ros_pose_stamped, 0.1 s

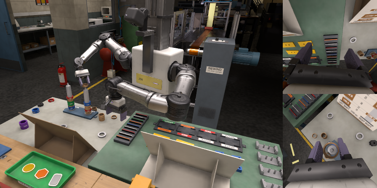R 256 -464 290, 25 66 -71, 93 -36 0, 45. L 446 44 309, 0 0 -100, 0 -100 0, 94. Base. Camera 1070 681 865, -72 -54 -44, -61 79 2
right_pose: {position: {x: 0.2557, y: -0.4644, z: 0.2900}, orientation: {x: -0.761, y: -0.524, z: -0.316, w: 0.218}}
right_gripper: {position: 0.0447}
left_pose: {position: {x: 0.4464, y: 0.0439, z: 0.3088}, orientation: {x: 1.000, y: 0.000, z: 0.000, w: 0.001}}
left_gripper: {position: 0.0940}
base: {forward: 0.0000, left: 0.0000, turn_left: 0.000}

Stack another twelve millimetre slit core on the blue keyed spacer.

right_pose: {position: {x: 0.2553, y: -0.4659, z: 0.2805}, orientation: {x: -0.760, y: -0.524, z: -0.316, w: 0.218}}
right_gripper: {position: 0.0336}
left_pose: {position: {x: 0.4465, y: 0.0440, z: 0.3088}, orientation: {x: 1.000, y: 0.000, z: 0.000, w: 0.001}}
base: {forward: 0.0001, left: 0.0000, turn_left: 0.000}
